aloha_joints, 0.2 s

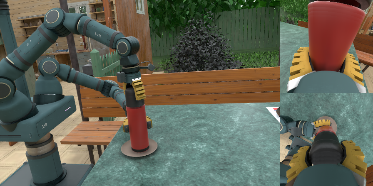R joints -44 60 -64 82 35 64 119, 625 -129 236, 1 0 -100, 68 -73 1, 67. L joints 38 106 70 88 -26 11 87, 626 -133 107, 36 -93 -5, -93 -36 -1, 68. Torso joints 100. Camera 848 -947 496, -23 93 -28, 97 21 -10
[0.667, 1.857, 1.215, 1.537, -0.446, 0.192, 1.516, 0.78, -0.759, 1.049, -1.115, 1.435, 0.612, 1.113, 2.074, 0.77, 0.100]

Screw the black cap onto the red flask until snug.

[0.662, 1.856, 1.213, 1.537, -0.445, 0.178, 1.520, 0.67, -0.743, 1.081, -1.107, 1.439, 0.637, 1.097, 2.116, 0.60, 0.099]
